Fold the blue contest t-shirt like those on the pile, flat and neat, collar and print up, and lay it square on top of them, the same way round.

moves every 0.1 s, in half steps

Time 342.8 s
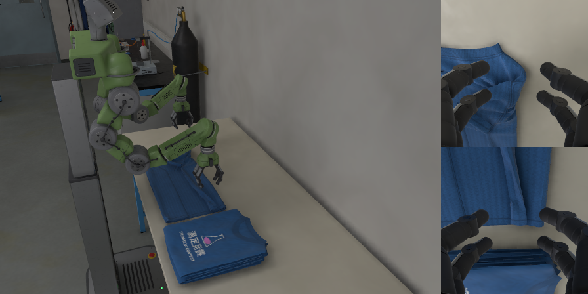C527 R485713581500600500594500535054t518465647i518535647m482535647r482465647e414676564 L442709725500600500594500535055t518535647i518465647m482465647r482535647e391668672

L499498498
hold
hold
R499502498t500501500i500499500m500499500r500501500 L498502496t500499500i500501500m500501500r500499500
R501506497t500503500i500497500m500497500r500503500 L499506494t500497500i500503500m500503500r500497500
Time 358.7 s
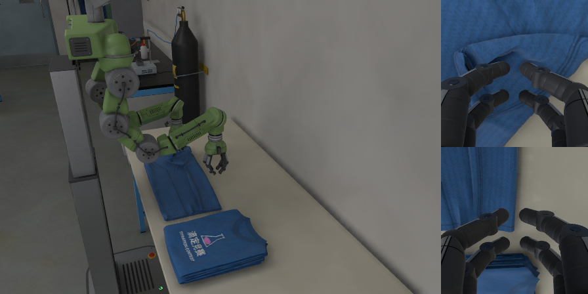C527 R493706594500600500594500534010t519487647i518513646m482514647r482486647e424666568 L439729690500600501561499579010t518513646i518487647m482486647r482513646e371669653

L494516463500480500500
L497520488
L499528498
L500534500
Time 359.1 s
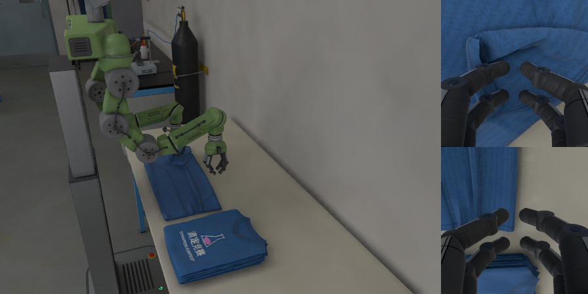C527 R493706594500600501594500534010t519487647i518513646m482514647r482486647e424666568 L438734685500600501554499584010t518513646i518487647m482486647r482513646e369670652

L498530501
L497522499499500498500
L491512491
L488502483
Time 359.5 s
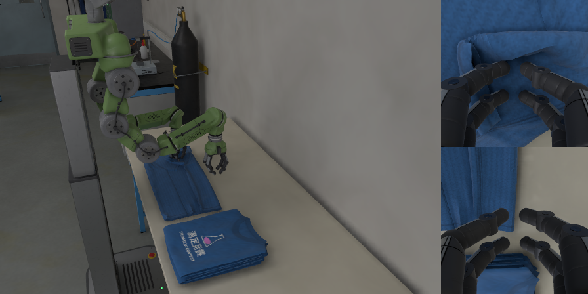C527 R493706594500600500594500534010t519487647i518513646m482514647r482486647e424666568 L438739685500600500554500584010t518513646i518487647m482486647r482513646e368671652

L485498482
L485500482
L487500482
L487500482
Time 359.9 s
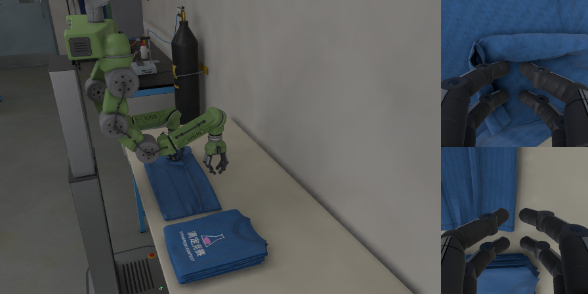C527 R493706594500600501594500534010t519487647i518513646m482514647r482486647e424666568 L435739681500600500554499584010t518513646i518487647m482486647r482513646e364671651

L487500482
L486500480
L485500481
L485500481
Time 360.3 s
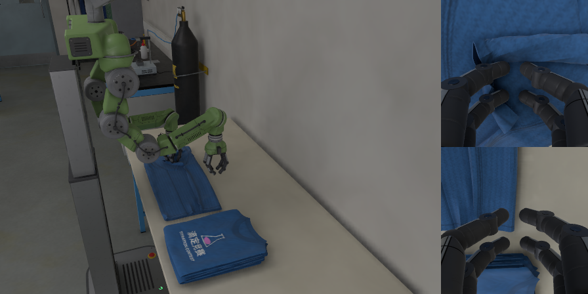C527 R493706594500600500594500534010t519487647i518513646m482514647r482486647e424666568 L433739677500600500554499584010t518513646i518487647m482486647r482513646e360670650

L486500480
L487500482
L487500482
L485500482
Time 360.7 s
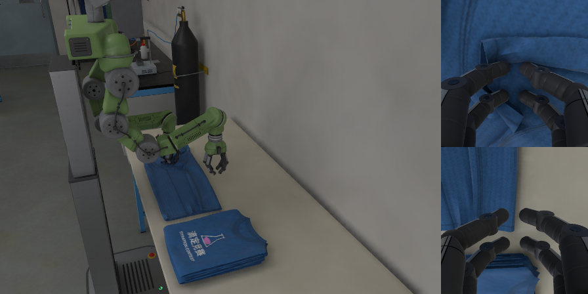C527 R493706594500600500594500534010t519487647i518513646m482514647r482486647e424666568 L430740673500600500554499584010t518513646i518487647m482486647r482513646e357669649

L485500482
L486500480
L486500480
L487500482
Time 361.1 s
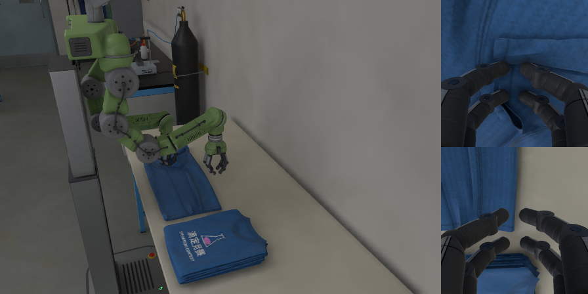C527 R493706594500600500594500534010t519487647i518513646m482514647r482486647e424666568 L427740669500600500554499584010t518513646i518487647m482486647r482513646e353668649

L487500482
L487498482
L492486486
L500474491
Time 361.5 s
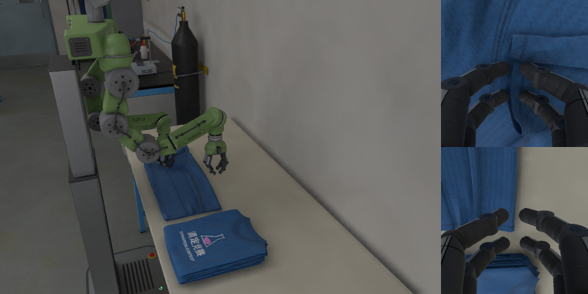C527 R493706594500600500594500534010t519487647i518513646m482514647r482486647e424666568 L425739665501600500554499584010t518513646i518487647m482486647r482513646e350668650

L503470492
L507470497500502500500
L519476513500508500500
L532482532500512500500
